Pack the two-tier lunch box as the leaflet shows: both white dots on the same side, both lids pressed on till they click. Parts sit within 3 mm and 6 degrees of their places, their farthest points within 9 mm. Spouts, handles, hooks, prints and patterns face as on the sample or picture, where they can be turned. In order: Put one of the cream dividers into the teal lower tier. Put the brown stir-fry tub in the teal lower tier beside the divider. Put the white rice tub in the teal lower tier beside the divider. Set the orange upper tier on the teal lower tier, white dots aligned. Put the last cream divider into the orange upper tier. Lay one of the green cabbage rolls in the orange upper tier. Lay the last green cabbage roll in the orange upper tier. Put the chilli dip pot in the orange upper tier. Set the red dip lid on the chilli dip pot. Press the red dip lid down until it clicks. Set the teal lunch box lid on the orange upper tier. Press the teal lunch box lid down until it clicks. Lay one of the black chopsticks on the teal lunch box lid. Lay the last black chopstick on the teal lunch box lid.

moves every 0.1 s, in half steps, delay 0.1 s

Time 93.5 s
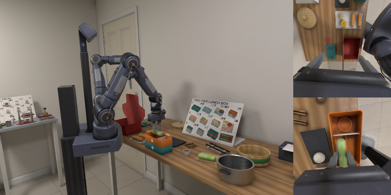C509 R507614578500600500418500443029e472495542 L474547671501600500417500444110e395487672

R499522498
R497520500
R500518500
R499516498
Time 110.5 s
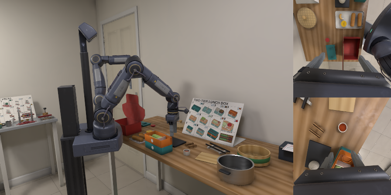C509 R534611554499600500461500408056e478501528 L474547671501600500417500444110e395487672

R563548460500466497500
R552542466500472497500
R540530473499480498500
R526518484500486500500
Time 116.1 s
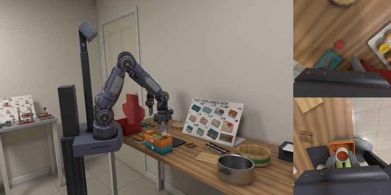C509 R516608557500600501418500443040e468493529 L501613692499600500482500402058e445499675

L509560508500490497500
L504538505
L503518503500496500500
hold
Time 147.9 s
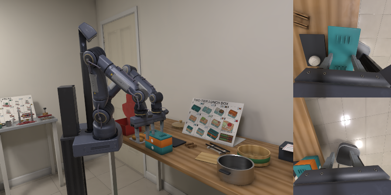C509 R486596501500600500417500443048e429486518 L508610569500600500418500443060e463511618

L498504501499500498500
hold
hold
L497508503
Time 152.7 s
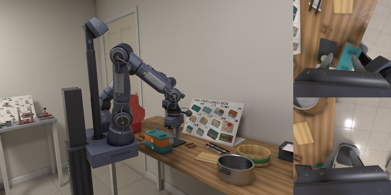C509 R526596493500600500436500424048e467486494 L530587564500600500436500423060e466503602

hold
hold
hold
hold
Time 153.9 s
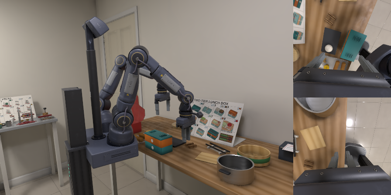C509 R545602507500600500428499431024e486489498 L518579582500600500436500424110e453494614

R575524565502512499500 L443462582
R573522562500512497500 L445462578
R575522565500512497500 L443460579
R575522565500512500500 L441460580
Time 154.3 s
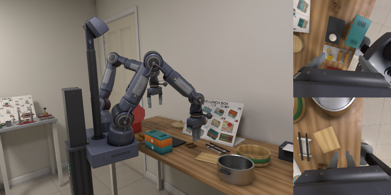C509 R562608521500600500422500438024e503495507 L506571600500600500436500424110e438488625

R574524564500512500500 L443462582
R577524564500514497500 L444462581
R574522564500512497500 L445462578
R574522564500512500500 L445462578
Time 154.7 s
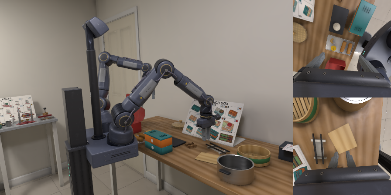C509 R579613536500600500416500446024e517505518 L494562617500600500436500424110e421485632

R577522564500512500500 L444460581
R573522562500512497500 L446462579
R566520557500512497500 L445462578
R556516547500510497500 L445464575
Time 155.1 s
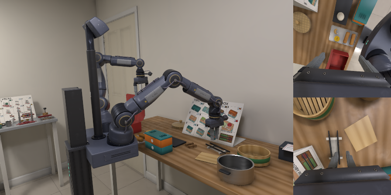C509 R596619550499600500411499454024e529520529 L482554635500600500436500424110e405486634

R542512533502506499500 L450466568
R528508522502504499500 L458470559
R513504510 L468478543
L480486529
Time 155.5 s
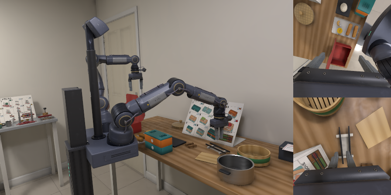C509 R604621556500600500409500458024e534532535 L472547649500600500436500423110e396487634

L488494514
hold
hold
hold
hold
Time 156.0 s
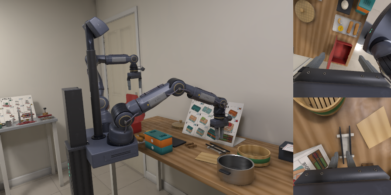C509 R604621557500600500409500458024e535532536 L470546652500600500436500423110e394487633

L499498498
L499498496
hold
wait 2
R499510498
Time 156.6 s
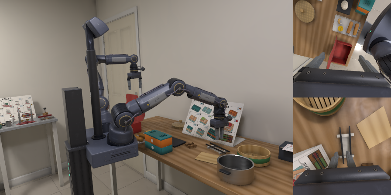C509 R604621557500600500409500458024e534532536 L470546652500600500436500423110e394487633

R500526497
R500542497500498500500
R500548497
R500542497
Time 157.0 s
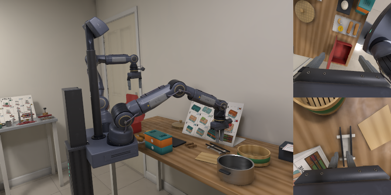C509 R604627556500600500410500457024e536536536 L470546652500600500436500423110e394487633

R499530498
R497520500
R497508500
R497502500
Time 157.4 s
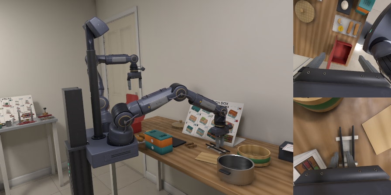C509 R605634556500600500410500457024e537540536 L471546652500600500436500423110e394487633

hold
R499498498500500500483
hold
hold
hold
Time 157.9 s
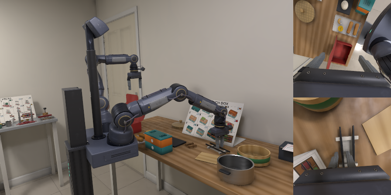C509 R605635556500600500410500457024e537540536 L470546652500600500436500423110e394487633

hold
hold
hold
R497498500500500500497
hold
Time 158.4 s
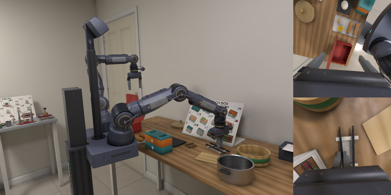C509 R605635556500600500410500457007e537540536 L470546652500600500436500423110e394487633

hold
R499484498
R497468500
R493448501
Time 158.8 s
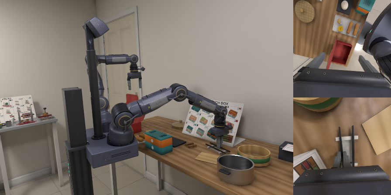C509 R605634556500600500410500457006e537540536 L471546652500600500436500423110e394487633

R484432503
R454434506500498500500
R422444511500496500500
R406452514500494500500e447410486
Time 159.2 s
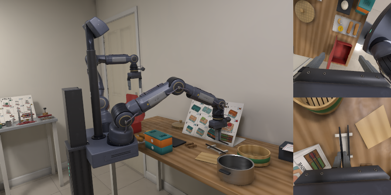C509 R600621557500600500410500456006e532528535 L471546652500600500436500423110e394487633

R399454515500494500500e443416484
R396458514498494501500e440426486
R397460516498496501500
R396464517500496500500
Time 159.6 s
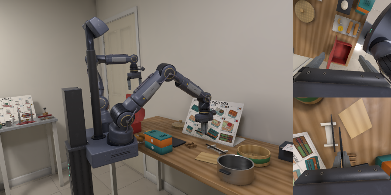C509 R579612560501600500412501453006e520509532 L470546652500600500436500423110e394487633

R394468515501494502500
R393474514500494503500
R392480515498496501500
R392486515500496500500
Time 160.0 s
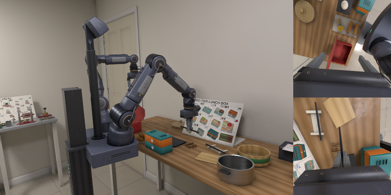C509 R556605564500600500414500449006e506497529 L470546652500600500436500423110e394487633

R390490516501494502500
R390494516500494503500
R393498517498494501500
R399500515
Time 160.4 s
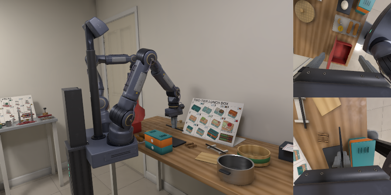C509 R532603568500600500416500446006e494490526 L470546652500600500436500423110e394487633

R410500513500496500500
R432500508
R455498505501498502500
R478498502
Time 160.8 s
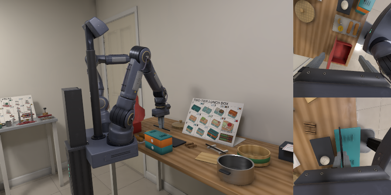C509 R513603571501600500418500443006e487487525 L470546652500600500436500423110e394487633

hold
hold
hold
hold
hold
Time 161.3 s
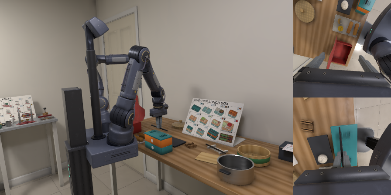C509 R511603571500600500418500443006e486486524 L470546652500600500436500423110e395487633

R500500497
hold
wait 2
R497512497
R497526497
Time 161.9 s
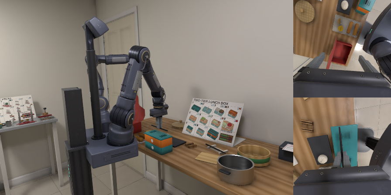C509 R511603571500600500418500443006e486486524 L470546652500600500436500423110e394487633

R497532497
R497530500
R497522500
R497514497
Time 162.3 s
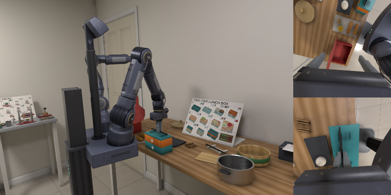C509 R511609571500600500418500443006e489488529 L470546652500600500436500423110e395487633

R499508498
R499502498
hold
hold
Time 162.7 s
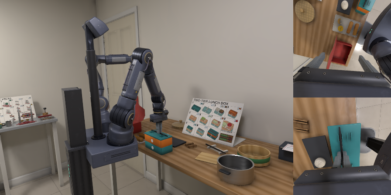C509 R511612571500600500418500443006e490489531 L470546652500600500436500423110e394487633

R499500498500500500509
hold
hold
R499498498
R499490498
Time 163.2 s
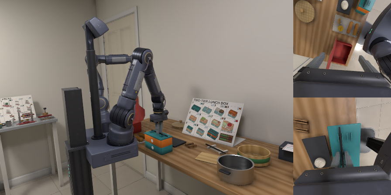C509 R511612571500600500418500443015e490489531 L470546652500600500436500423110e394487633

R499476498
R507460497
R523446494
R551454487500502500509
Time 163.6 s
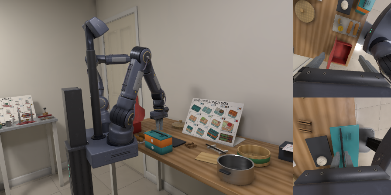C509 R512605570500600500418500443015e488487527 L470546652500600500436500423110e394487633

R582480480500506500500
R602500477500508500500
R602512474500506500500
R604520473499506498500
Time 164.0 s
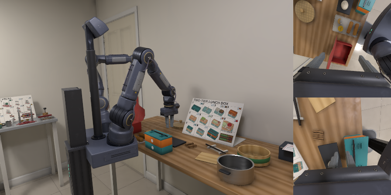C509 R531602566500600500416500446024e491488524 L470546652500600500436500423110e394487633

R601526475499506498500
R599530477502506499500
R598530478502506499500
R599530477500506497500e564546510
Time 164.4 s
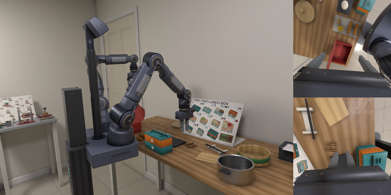C509 R554608561499600500413499450024e504495528 L470546652500600500436500423110e394487633

R599530477499506498500
R599530477500506500500
R601532478502506499500
R596530476500506497500
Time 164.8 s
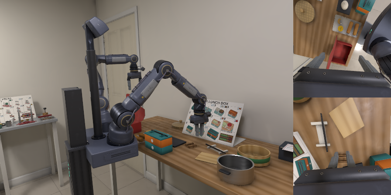C509 R576615556499600500411499454024e518506531 L470546652500600500436500423110e394487633

R586526480
R571520484502504499500
R547514488
R525508493499502498500
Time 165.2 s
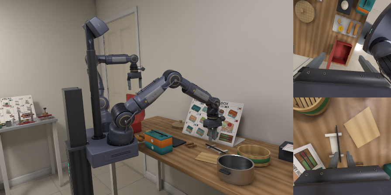C509 R594620552500600500409500457024e529520532 L471546652500600500436500423110e394487633

R509502498
hold
hold
hold
hold
